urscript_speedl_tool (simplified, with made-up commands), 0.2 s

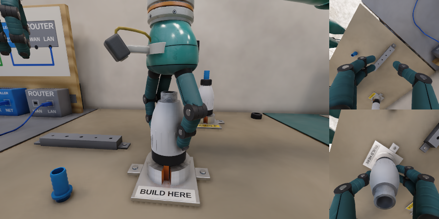R 9 88 211, 1 100 0, -49 0 87, 47, tips 0 -32 145, 12 33 146, -12 31 146. L -264 -45 281, 1 100 -1, -51 1 86, 39, tips 0 29 145, 12 -27 147, -12 -27 147. Base. Head 6 14. Camera 1015, 0 25 97, 100 0 0

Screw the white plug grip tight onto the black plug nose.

right: speedl(in_tool([-0.004, 0.003, 0.000, 0.01, 0.00, 0.11]), a=5)
right: rq_move(190)
right: set_thumb([0.000, 0.000, 0.000])
right: set_index([0.000, 0.000, 0.000])
right: set_middle([0.000, 0.000, 0.000])
left: speedl(in_tool([0.000, 0.000, 0.000, 0.00, 0.00, 0.00]), a=5)
left: rq_move(178)
left: set_thumb([0.000, 0.000, 0.000])
left: set_index([0.000, 0.000, 0.000])
left: set_middle([0.000, 0.000, 0.000])
set_base([0.000, 0.000, 0.00])
set_head([0.00, 0.00])
